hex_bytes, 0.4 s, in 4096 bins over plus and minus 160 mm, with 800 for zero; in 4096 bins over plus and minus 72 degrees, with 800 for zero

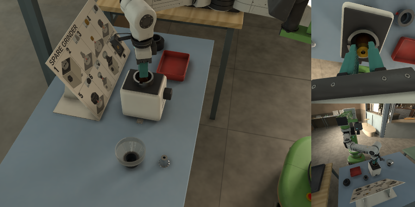R -45 782 836, 0 100 0, -16 0 99, 24. Camera 981, 0 75 66, 100 0 0

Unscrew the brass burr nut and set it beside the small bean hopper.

8008018008038002D8DDE
